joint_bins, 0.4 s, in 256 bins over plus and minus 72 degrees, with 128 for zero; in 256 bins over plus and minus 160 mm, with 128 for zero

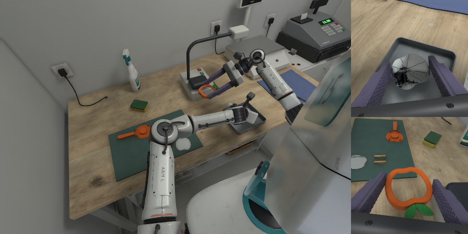R joints 69 31 -34 61 -81 88 -57, 624 -146 161, 16 81 -56, 98 -19 0, 90. L joints 96 -14 -104 76 59 -40 -123, 493 -300 67, 45 -61 -65, -80 -59 0, 74. Torso joints 328. Base. Camera 44 174 740, 63 -15 -77, -32 -94 -8

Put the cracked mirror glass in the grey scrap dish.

128 128 128 128 128 128 128 159 123 128 125 127 121 130 132 127 128 128 128 128
